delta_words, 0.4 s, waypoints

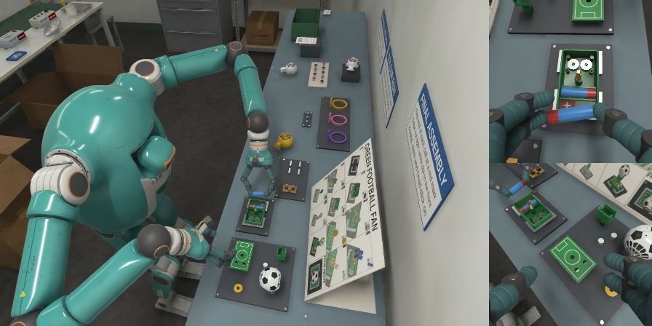R -110 783 455, 51 77 39, 60 1 -80, 68, tips 0 -43 146, 12 42 146, -12 42 146. L 2 860 698, -2 83 -56, -98 11 19, 41, tips 0 31 146, 12 -24 146, -12 -30 147. Base. Camera 936, -4 72 70, 100 6 0

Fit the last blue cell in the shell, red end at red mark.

R right 0 open 1t500500500i500500500m500500500 L left 11 down 13 near 13 tipnear 5 cw 10 close 18t500488497i500504499m500513497 B500500500
